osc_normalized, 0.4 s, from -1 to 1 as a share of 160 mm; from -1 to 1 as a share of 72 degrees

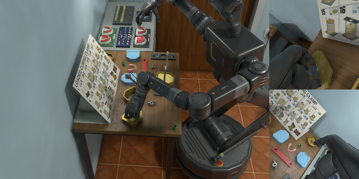R 349 -362 282, 0 1 -100, 98 -18 0, 96, tips 15 -10 124, 23 103 125, 6 104 126, -10 41 66, -21 39 60. L 612 36 18, 0 -2 -100, -84 -54 1, 9, tips 18 -29 107, 19 -62 108, 6 -44 67, -10 -40 59, -21 -40 53. Base. Camera 947 1007 1219, -24 -67 -70, -93 37 -3

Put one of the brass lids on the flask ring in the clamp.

[0.002, 0.000, -0.001, 0.000, 0.000, 0.000, -1.00, 0.000, 0.000, 0.000, 0.000, 0.000, 0.000, 0.000, 0.000, 0.000, 0.000, 0.000, 0.000, 0.000, 0.000, 0.000, -0.005, -0.006, 0.063, 0.001, 0.002, -0.007, 1.00, 0.000, 0.000, 0.000, 0.000, 0.000, 0.000, 0.000, -0.007, -0.009, -0.006, -0.004, -0.008, -0.003, -0.006, -0.006, 0.000, 0.000, 0.000]
